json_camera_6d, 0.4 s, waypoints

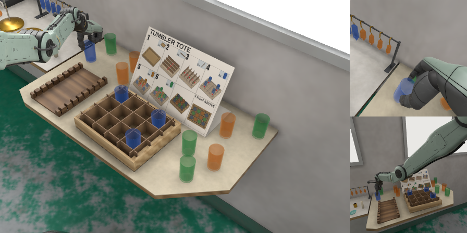R -401 -339 1798, -18 61 77, 59 -56 58, 30, tips 20 22 149, 20 90 150, 8 52 85, -13 48 75. Base. Camera 1160, 3 -70 -72
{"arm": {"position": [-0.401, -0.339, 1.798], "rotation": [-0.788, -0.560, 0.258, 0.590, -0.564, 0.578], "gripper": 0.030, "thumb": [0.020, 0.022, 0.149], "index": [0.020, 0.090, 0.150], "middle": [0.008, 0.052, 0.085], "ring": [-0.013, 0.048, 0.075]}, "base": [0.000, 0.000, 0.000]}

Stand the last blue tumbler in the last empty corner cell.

{"arm": {"position": [-0.401, -0.346, 1.792], "rotation": [-0.788, -0.560, 0.258, 0.590, -0.564, 0.579], "gripper": 0.015, "thumb": [0.021, 0.035, 0.146], "index": [0.021, 0.077, 0.148], "middle": [0.008, 0.052, 0.079], "ring": [-0.013, 0.049, 0.071]}, "base": [0.000, 0.000, 0.000]}
